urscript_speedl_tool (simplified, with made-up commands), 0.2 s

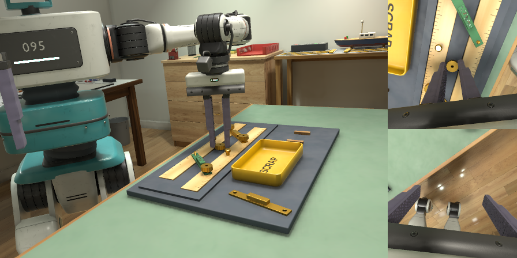R -346 137 446, 0 100 0, -96 0 -29, 128. L 37 266 732, 0 100 0, -99 0 15, 23. Base. Camera 307, -3 30 95, 100 10 0

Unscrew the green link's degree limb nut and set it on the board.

right: speedl(in_tool([0.000, 0.000, 0.000, 0.00, 0.00, 0.00]), a=5)
right: rq_move(0)
left: speedl(in_tool([0.004, 0.000, 0.003, 0.00, 0.00, -0.03]), a=5)
left: rq_move(179)
set_base([0.000, 0.000, 0.00])
